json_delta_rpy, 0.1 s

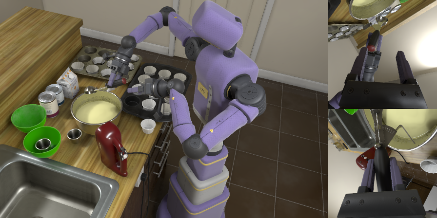R 359 -271 213, 57 40 -72, -68 -26 -68, 25. L 313 -140 262, 53 -70 -48, 80 21 57, 51. Camera 669 675 1042, -37 -62 -70, -89 46 6

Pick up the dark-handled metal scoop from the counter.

{"right": {"position": {"x": 2.9, "y": 13.1, "z": 1.4}, "rotation": {"roll": 3.8, "pitch": -0.8, "yaw": -0.9}, "grip": 0.00}, "left": {"position": {"x": -0.3, "y": -4.0, "z": 1.1}, "rotation": {"roll": 2.0, "pitch": -2.8, "yaw": -0.7}}}
